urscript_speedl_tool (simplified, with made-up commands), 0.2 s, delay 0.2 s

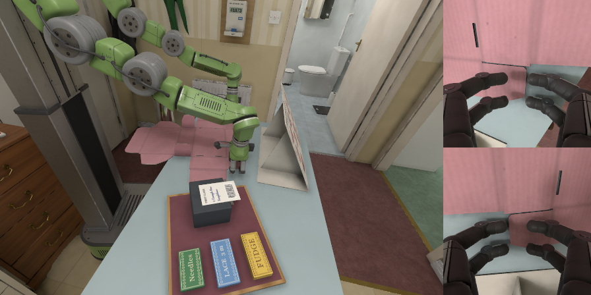R 87 539 593, -1 97 24, -2 -24 97, 24, tips 18 -20 131, 18 20 131, -18 20 131, -18 -20 131. L 79 540 947, 0 97 -24, -2 24 97, 24, tips 18 20 131, 18 -20 131, -18 -20 130, -18 20 131. Base. Camera 553, 4 61 79, 100 -6 0

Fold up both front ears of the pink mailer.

right: speedl(in_tool([-0.005, -0.003, 0.001, 0.00, 0.00, 0.00]), a=5)
right: rq_move(206)
right: set_thumb([0.000, 0.000, 0.000])
right: set_index([0.000, 0.000, 0.000])
right: set_middle([0.000, 0.000, 0.000])
right: set_ring([0.000, 0.000, 0.000])
left: speedl(in_tool([-0.007, -0.003, 0.003, 0.00, 0.00, 0.00]), a=5)
left: rq_move(207)
left: set_thumb([0.000, 0.000, 0.000])
left: set_index([0.000, 0.000, 0.000])
left: set_middle([0.000, 0.000, 0.000])
left: set_ring([0.000, 0.000, 0.000])
set_base([0.000, 0.000, 0.00])
